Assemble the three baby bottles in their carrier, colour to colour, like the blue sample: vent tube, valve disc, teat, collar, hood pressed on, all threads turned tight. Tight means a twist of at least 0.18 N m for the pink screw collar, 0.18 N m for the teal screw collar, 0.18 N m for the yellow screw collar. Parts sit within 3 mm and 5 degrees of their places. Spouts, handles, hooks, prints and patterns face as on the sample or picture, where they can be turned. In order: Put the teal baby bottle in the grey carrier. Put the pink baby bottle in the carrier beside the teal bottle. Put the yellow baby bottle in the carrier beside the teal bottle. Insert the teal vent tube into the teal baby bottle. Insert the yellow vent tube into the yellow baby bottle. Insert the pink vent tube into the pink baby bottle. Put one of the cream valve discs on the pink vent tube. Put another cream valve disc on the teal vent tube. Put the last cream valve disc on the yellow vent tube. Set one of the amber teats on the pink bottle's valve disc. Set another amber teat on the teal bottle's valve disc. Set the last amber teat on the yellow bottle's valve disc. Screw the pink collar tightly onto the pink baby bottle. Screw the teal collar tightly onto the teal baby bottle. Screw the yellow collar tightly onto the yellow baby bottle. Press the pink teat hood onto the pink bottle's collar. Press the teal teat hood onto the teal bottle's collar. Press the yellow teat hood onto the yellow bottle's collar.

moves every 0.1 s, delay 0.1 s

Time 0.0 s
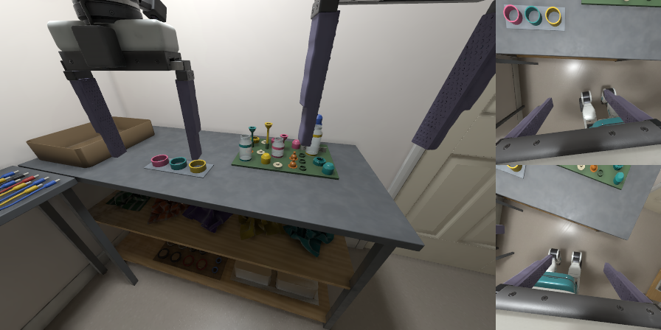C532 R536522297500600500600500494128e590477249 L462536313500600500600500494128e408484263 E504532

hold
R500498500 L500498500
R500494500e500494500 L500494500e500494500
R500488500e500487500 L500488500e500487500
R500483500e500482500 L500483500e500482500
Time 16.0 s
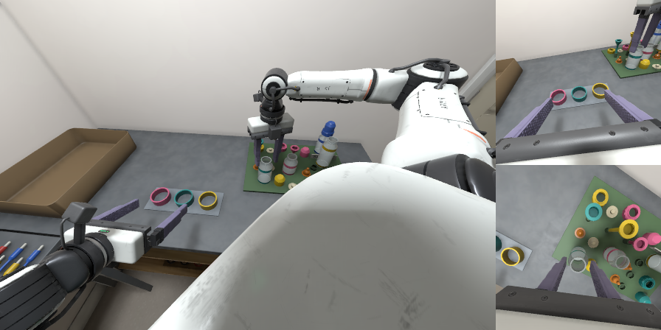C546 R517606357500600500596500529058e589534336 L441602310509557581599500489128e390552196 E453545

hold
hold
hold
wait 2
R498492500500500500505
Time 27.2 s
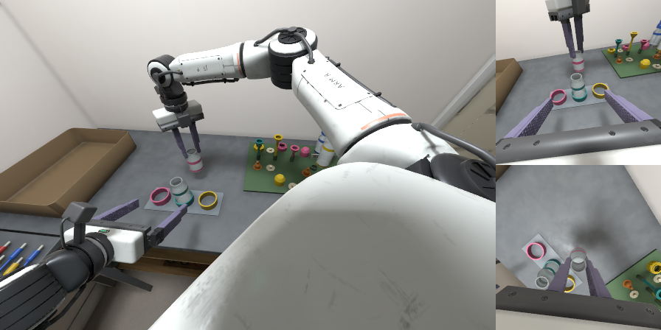C546 R447601361500600500580500560037e522523343 L441602310509557581599500490128e390551196 E453545

R458504469
R463504463
R467503461
R471505462
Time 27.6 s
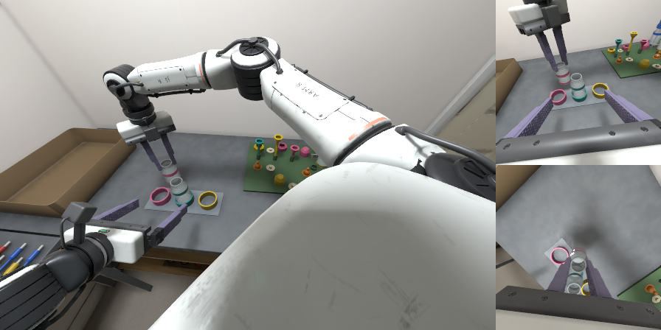C546 R430603346500600500580500560037e505525336 L441602310509557581599500490128e390551196 E453545

R478507471
R486507481
R493504491
hold
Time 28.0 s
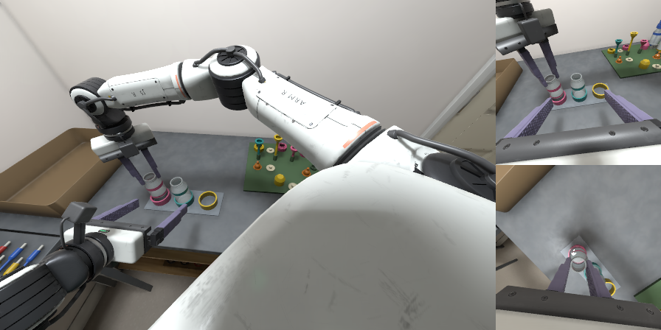C546 R421605335500600500580500560037e496527330 L441602310509557581599500489128e390551196 E453545

R500500500
hold
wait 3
R501505500
R502510500
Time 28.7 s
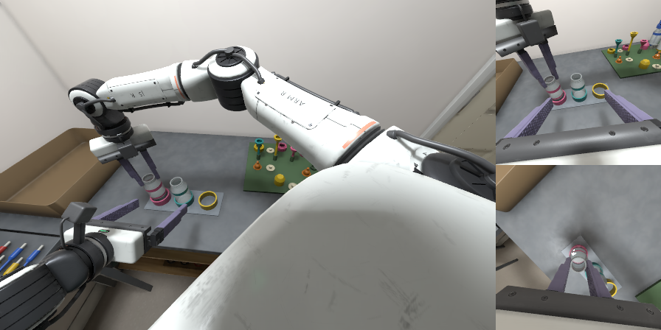C546 R421606335499600500580500560037e496527329 L441602310509557581599500489128e390551196 E453545

R501513500
R500513500e498503499
R500513499
R500511500
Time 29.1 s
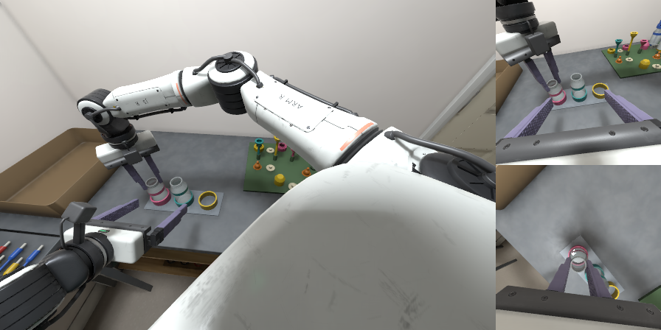C546 R422612334499600500580500560037e496529329 L441602310509557581599500489128e390551196 E453545

R500507500
R500503500
hold
hold
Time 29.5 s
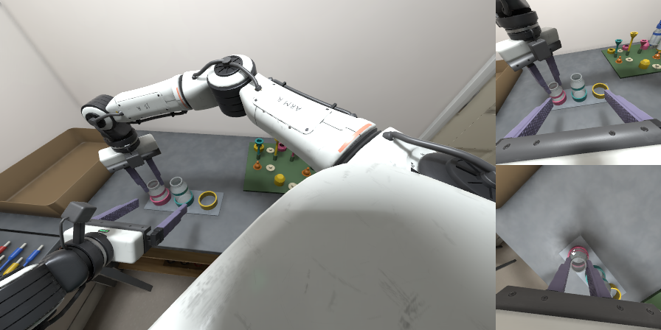C546 R422614334500600501580500560037e495530329 L441601310509557581599500489128e390551196 E453545

R500500500499500500515
hold
hold
hold
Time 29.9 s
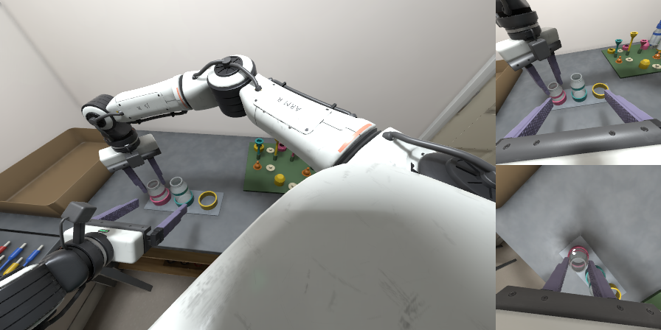C546 R422614334500600500580500560052e495531329 L441601310509557581599500489128e390551196 E453545

hold
hold
R500491501500500500506
R503480501
R514471504501501500500
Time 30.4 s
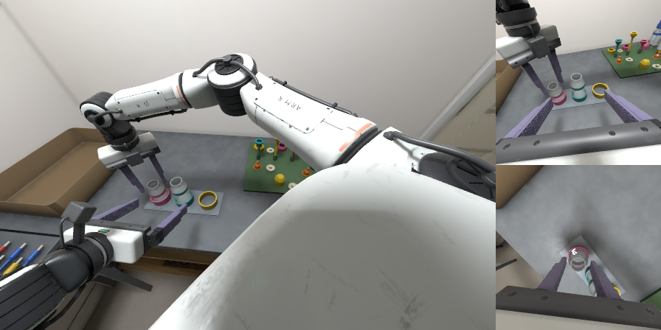C546 R422609335500600500580500560058e496528330 L441601310509557581599500489128e390551196 E453545

R527469507501503500500
R540476511500504500500
R549485513500504501500
R552492514501505501500
